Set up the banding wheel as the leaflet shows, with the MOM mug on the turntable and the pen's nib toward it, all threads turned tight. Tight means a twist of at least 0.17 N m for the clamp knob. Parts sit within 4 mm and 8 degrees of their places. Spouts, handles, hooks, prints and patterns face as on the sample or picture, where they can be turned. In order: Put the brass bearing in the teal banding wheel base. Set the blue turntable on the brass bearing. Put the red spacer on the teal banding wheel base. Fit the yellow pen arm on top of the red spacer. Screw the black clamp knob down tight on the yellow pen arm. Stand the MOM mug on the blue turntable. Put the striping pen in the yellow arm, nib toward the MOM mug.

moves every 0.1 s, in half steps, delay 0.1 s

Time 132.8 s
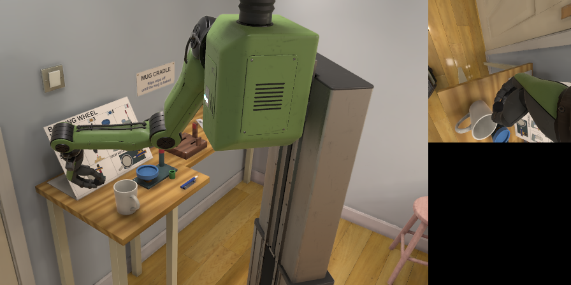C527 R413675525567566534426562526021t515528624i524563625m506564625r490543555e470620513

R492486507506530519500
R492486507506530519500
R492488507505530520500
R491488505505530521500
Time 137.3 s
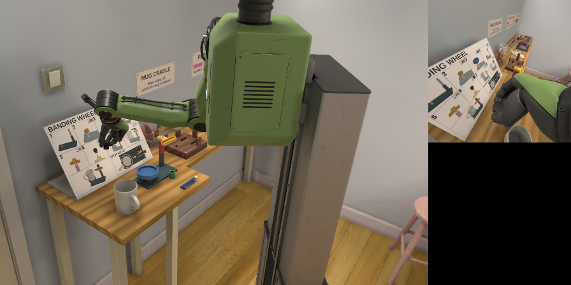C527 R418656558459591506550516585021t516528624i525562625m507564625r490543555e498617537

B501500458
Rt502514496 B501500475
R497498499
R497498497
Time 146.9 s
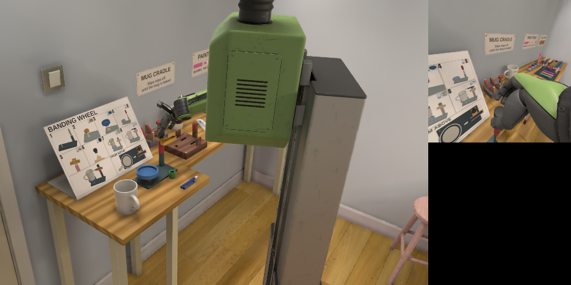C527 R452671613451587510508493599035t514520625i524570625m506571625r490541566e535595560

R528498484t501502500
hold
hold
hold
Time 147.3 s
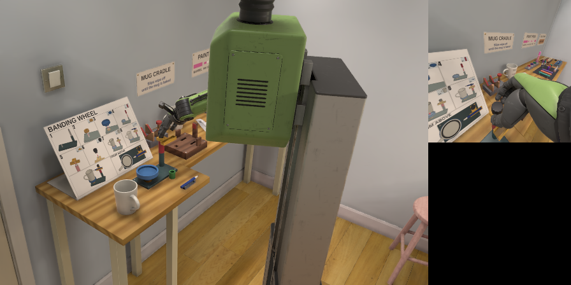C527 R456671611451587508508495600032t515523624i524570625m506571625r490541566e537594561

hold
hold
R525500487497500499500
R542500481495498497500
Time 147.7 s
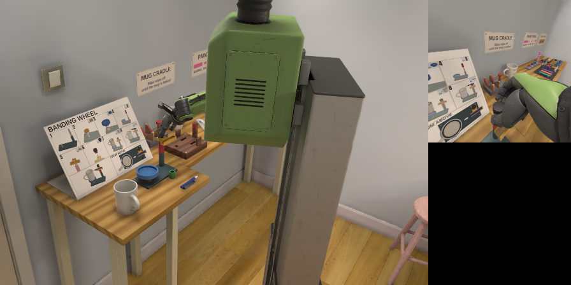C527 R456672611451587508508495600032t515523625i524570625m506571625r490541566e537594561

R534500506497498499500
R506500532501500502500
R458502533505502503500
R420502514507502502500
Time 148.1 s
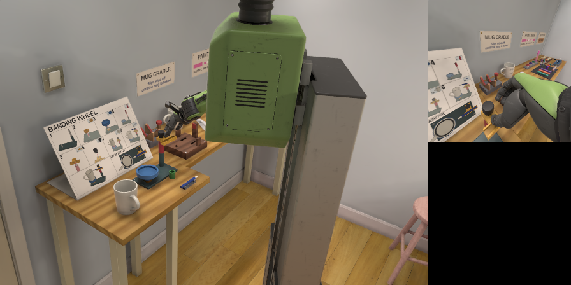C527 R461671613451587508507495600032t515523625i524570625m506571625r490541566e539589563

R430500481502502499500
R469500464t505506500
R536500469495500497500t501502500
R582496487494498500500
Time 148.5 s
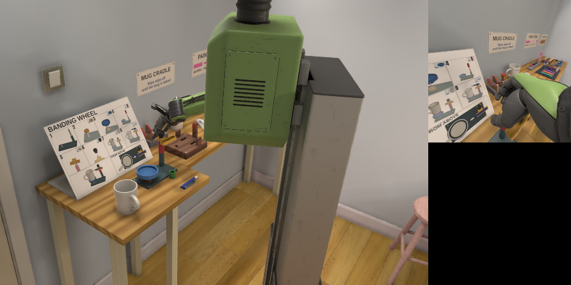C527 R450672609452587509508495600033t515523625i524570625m506571625r490541566e533598558

R575500517
R533502535502500499500m500495499
R464500531507502502500t500499500m500499500
R418502513507502502500
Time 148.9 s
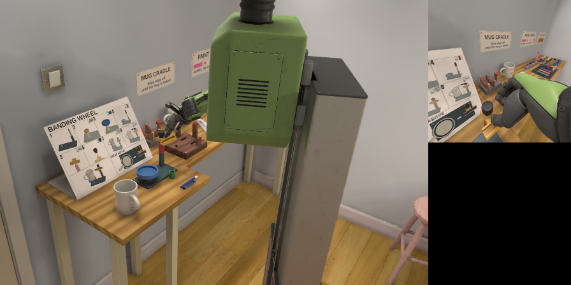C527 R461672613452587508507495600032t515523625i524571625m506570625r490541566e539590563

R428500480502502499500t502500500
R464500464497500499500t510505500
R537500471495500497500t503503500
R583498489493498498500t500501500
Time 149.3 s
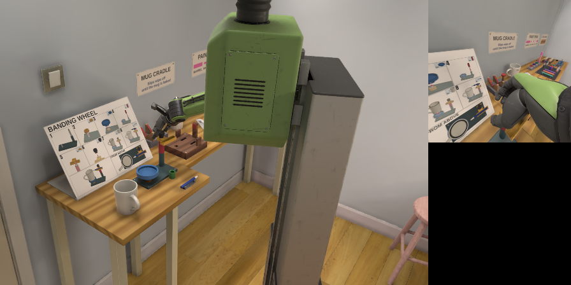C527 R450672609452587508508495600033t516523624i524570625m506571625r490541566e534598558

R575500517496500499500
R531500536501500502500
R462500532507502502500
R422502514506502500500
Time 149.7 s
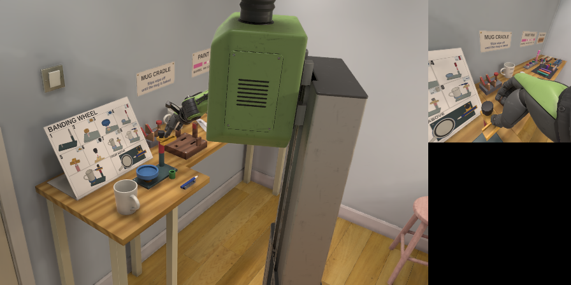C527 R461672614451587507507495600033t515523625i524571625m506571625r490541566e539590563

R453502491
R496500482498500501500t511504501
R521502487497500499500
Rt501501500
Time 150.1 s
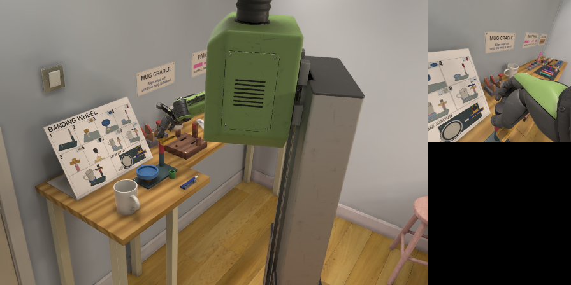C527 R455672612452587508508495600033t515522625i524570625m506571625r490541566e536595560

hold
R499498498
hold
hold
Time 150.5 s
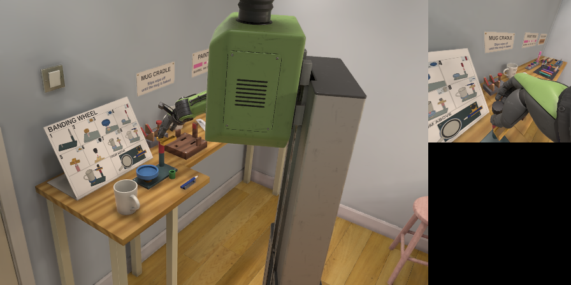C527 R455672611452587508507495600033t516523625i524570625m506571625r490541566e537594560

hold
R500500500
R500500500
hold
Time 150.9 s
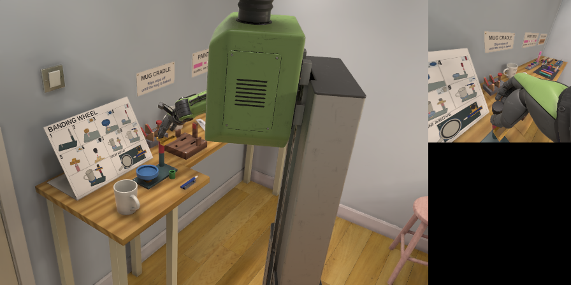C527 R456672611452587508507495600033t516523625i524570625m506571625r490541566e537594560

hold
Rt499506500i500495500m500495500
hold
Rt500506500i500495500m500495500
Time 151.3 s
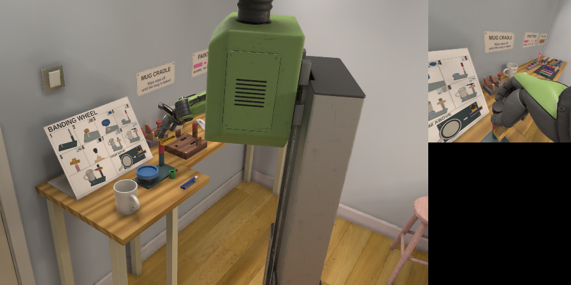C527 R455672611452587508507495600028t515525625i524568625m506568625r490541566e537594560

Rt500500499i500495500m500495500
Ri500495500m500495500
Rt501509498i499497499m500497499
Rt502524493i498493497m500493496r500500497
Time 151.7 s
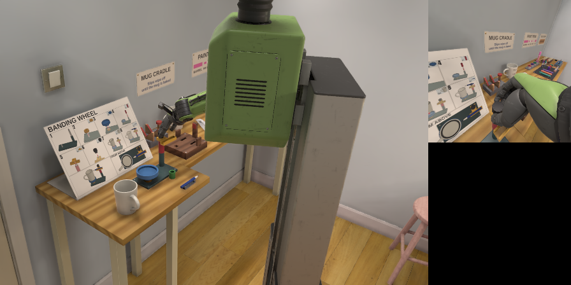C527 R456672612452587508507495600024t515525624i524563626m506564626r490541566e537594560

Rt504535487i498487495m499487493
R499500498500508500500t504537485i498485495m499485493r500500497
R499498498500520500500t504535485i498484494m499484493r500500497
R501498497500530500500
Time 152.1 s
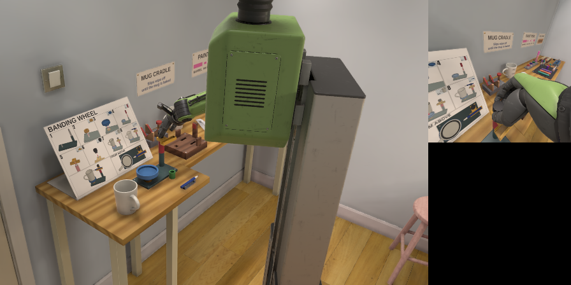C527 R455672611452587510511495599020t514529624i524563625m505564625r490541563e536595560

R501498497498534501500r500500497
R501498497497536499500m500483492r500500497
R501498497497536499500
R501498497497536499500t508533486m500482491r500501497
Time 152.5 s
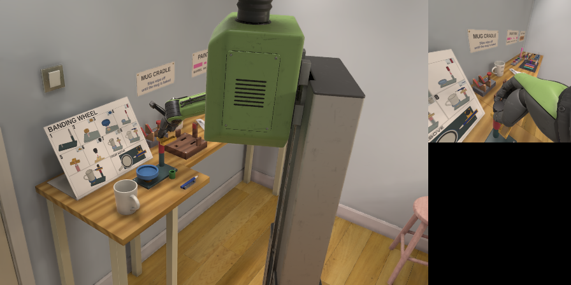C527 R455672611456588520535496594019t512530624i524563625m506566626r490541559e532600557

R501498497497536499500
R502498499496536499500
R501498497496536499500t510533486i497484494m499480491r500501499
R501498497496536499500
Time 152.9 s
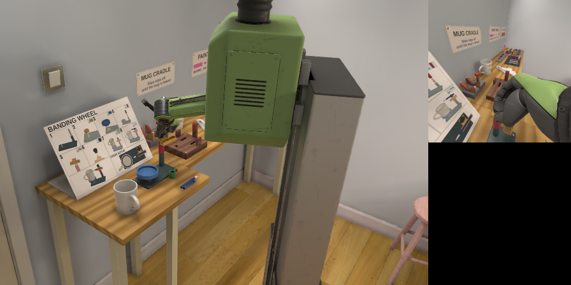C527 R455672611463588528557498582019t510531623i525563625m507566626r490542557e525606554

R502498499496536501500
R502498499496536501500t513532487i496484494m497479490r500501500
R502498499496536501500
R501498497496536501500t515533486
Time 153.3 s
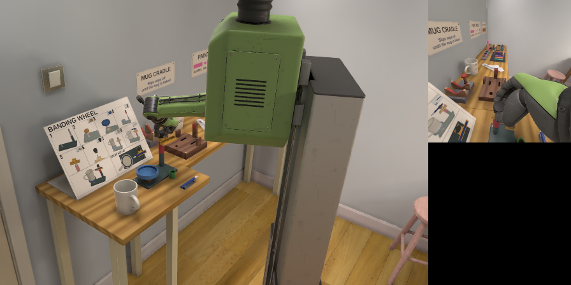C527 R455672611470589534576501565019t509531623i525562625m506566626r490543556e516609551

R501500497497536503500
R501500497497536503500
R501498497497536503500t516533486
R501500496496536501500
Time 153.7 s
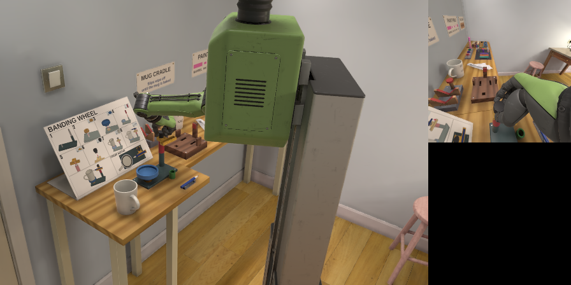C527 R455672611477590538590504544019t509531623i525562625m505566626r490543556e507610549

R501500496496536501500t518533485
R501498496499528503500
hold
R503500495500506500500t520533485i496484494
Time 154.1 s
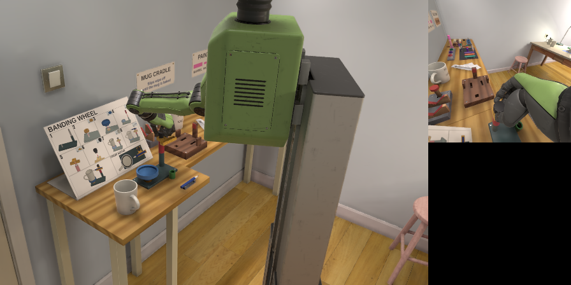C527 R455672611484590540597506525018t508531623i525561625m505566626r490543556e498609548

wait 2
Rt511518495i498492497m501489496
Rt499500500i500500499m501500500
Rt500499500i500502500m500501500
Rt501498500i500503500m499503500
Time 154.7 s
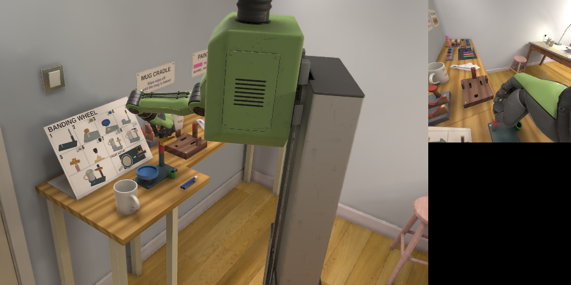C527 R455672611485590540597505525020t508529624i525562625m505566626r490543556e498608548

Rt501497500i500503500m499505500
Rt502493500i500508500m500508500r500499502
Rt504491500i499508500m501506500r500498506
R498498501t505494500m502503499r500497507
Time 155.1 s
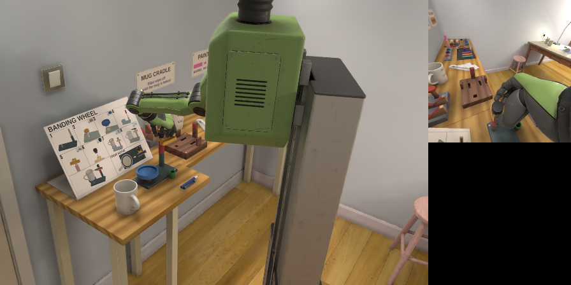C527 R455672610485590540597506524030t509525624i525568625m504571626r490543557e497609547

Rt504498500r500498506
Ri499501500r500499504
R501490496502502499500
R504472488503502497500
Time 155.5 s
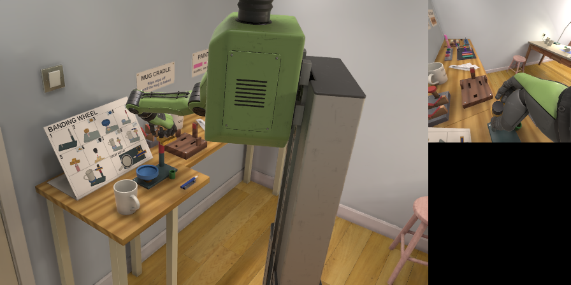C527 R455672611485590540597506524040t514519624i524573625m506574625r490540564e497608548

R507456478504502494500r500500501
R510446473506502494500
R507454478504502494500
R505476490
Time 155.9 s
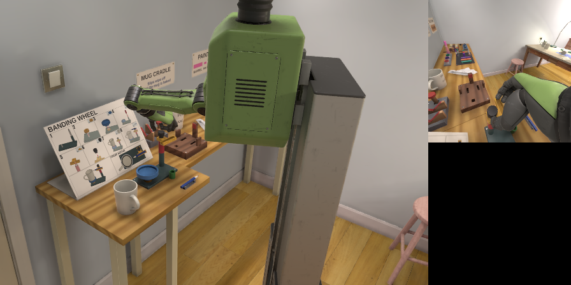C527 R456664607488589544597502522040t514519624i524574625m506574625r490540566e501609549

hold
hold
hold
Rt501497501i500505501m500502501r500500501
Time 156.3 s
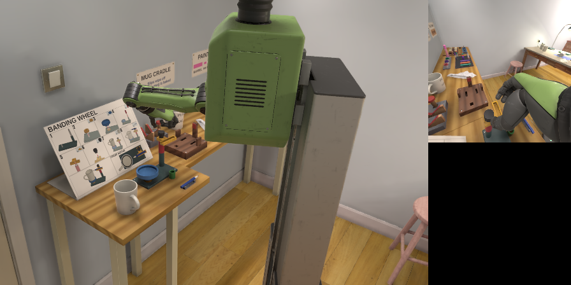C527 R457661606490589544598500522040t514519624i524574625m506574625r490540566e502608549

Rt501487502i499515502m500510502r500498513
Rt501477501i498525501m499521502r498511539
Rt500474498i498524498m498526500r497547553
Rt500481497i498515496m498521498r497564538
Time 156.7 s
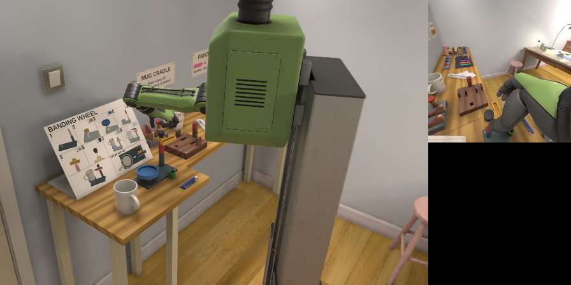C527 R457660606490589544598500522067t515506626i523590628m506585627r490538584e502608549

Rr500547514
Rr501525499
Rr500510498
hold
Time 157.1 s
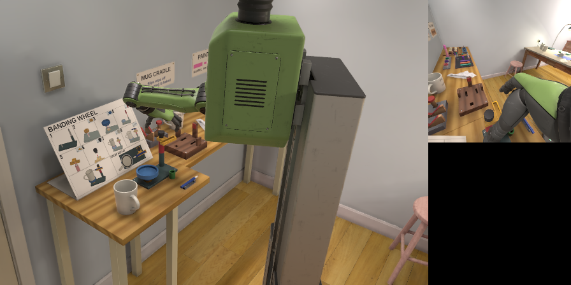C527 R457661606490589544598500522096t515488623i521601626m504606625r488601623e502608549

hold
Rr500501500
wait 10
B500500502
B502500509
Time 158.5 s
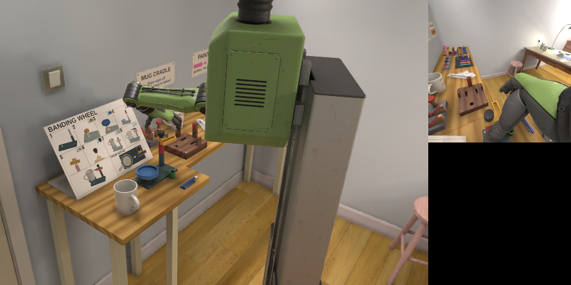C527 R457661606490589544598500522096t515487623i521601626m504606625r487607622e502608549

B505500522
R497500497 B508500536
B511500549
B514501560
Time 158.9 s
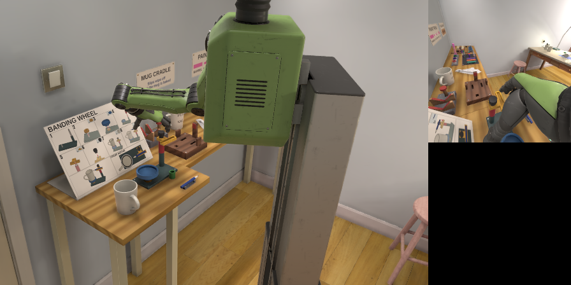C527 R443661600487589543596500529096t515487623i521601626m504606625r487607622e495608547

R497498497 B516501568
B517501572
B517501575
B518501576
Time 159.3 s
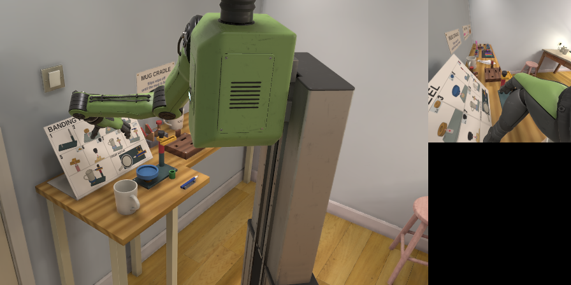C527 R407661578478589540588500548096t515487623i521601626m504606625r487607622e470609538

B517501574
B516501569
B514501562
B512501551
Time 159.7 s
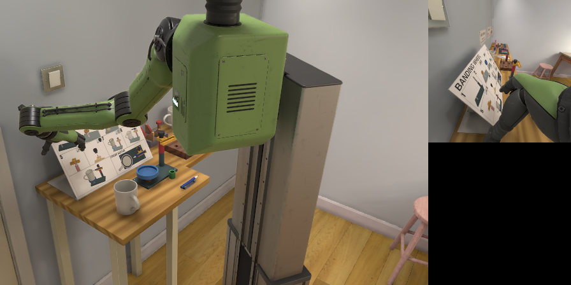C527 R375661548470589534576500565096t515487623i521601626m504606625r487607622e445609522

B509501539
R503500503 B506500525
B503500512
R501500504 B497500505
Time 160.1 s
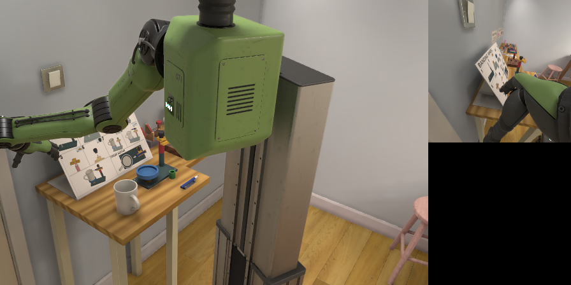C527 R362661531467589531569500573096t515487623i521601626m504606625r487607622e432609511

B490500507
B481500514
R504498501 B473500521
B465499527
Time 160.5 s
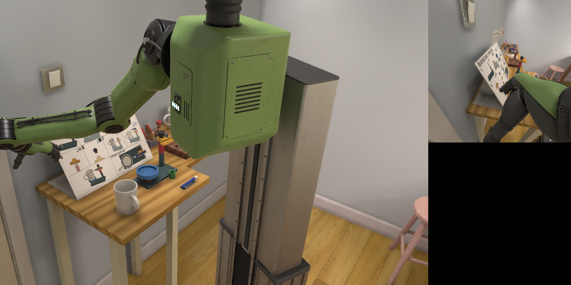C527 R364661530466589530567500575096t515487623i521601626m504606625r487607622e434608511

R504498499 B459499533
R502498499 B452498537
B446498541
B439498545
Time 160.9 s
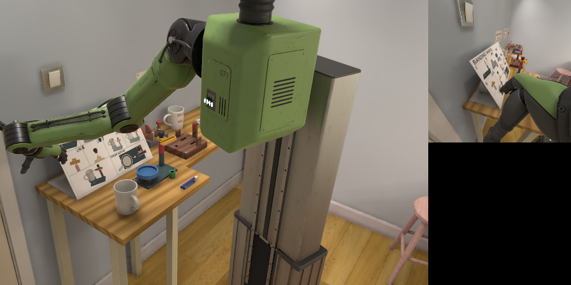C527 R372661524463589527559500581096t515487623i521601626m504606625r487607622e442609513

R503498501 B436497547
B432497551
B430497552
B428497553
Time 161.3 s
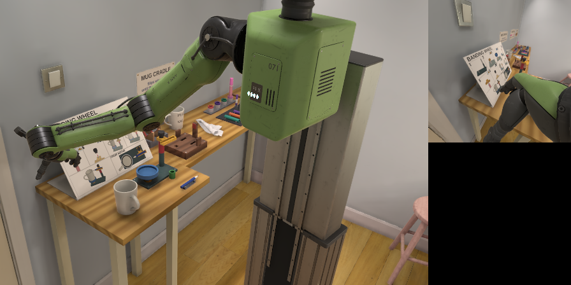C527 R385660519460589521547500588096t515487623i521601626m504606625r487607622e456608517

B427496555
B428496554
B430496551
B432497549
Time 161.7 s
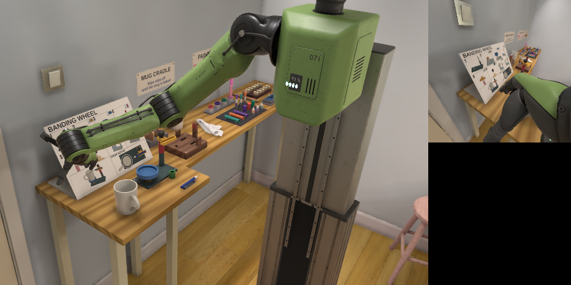C527 R401660515457589514532500595096t515487623i521601626m504606625r487607622e470609524

B435497546
B440497544
B446497541
B451498535
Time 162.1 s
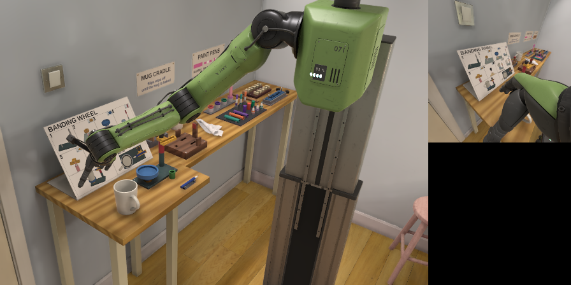C527 R414660514455589508518500598096t515487623i521601626m504606625r487607622e482609533

B458498529
B465499525
B473499519
R497502499 B481499513
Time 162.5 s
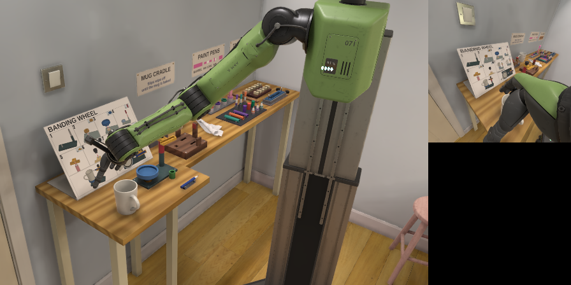C527 R423660514455589504509500600096t515487623i521601626m504606625r487607622e490609539

B490499508
hold
hold
hold
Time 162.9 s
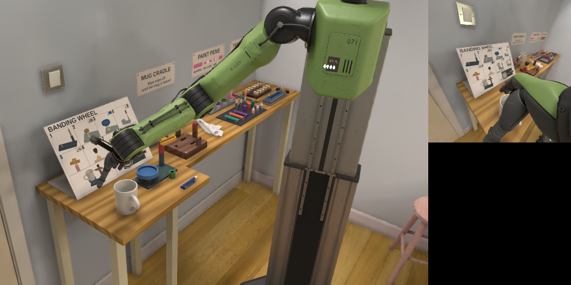C527 R424661515455589503508500600096t515487623i521601626m504606625r487607622e492608542

hold
hold
B500500500
hold
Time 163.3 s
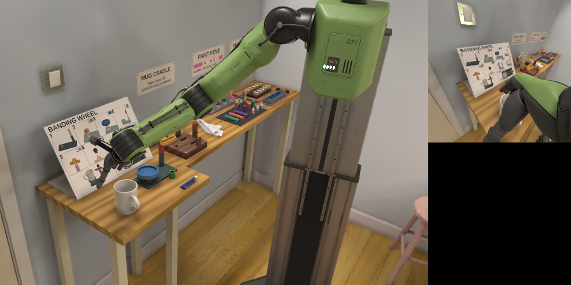C527 R424661514455589503508500600096t515487623i521601626m504606625r487607622e491608541

hold
hold
hold
hold
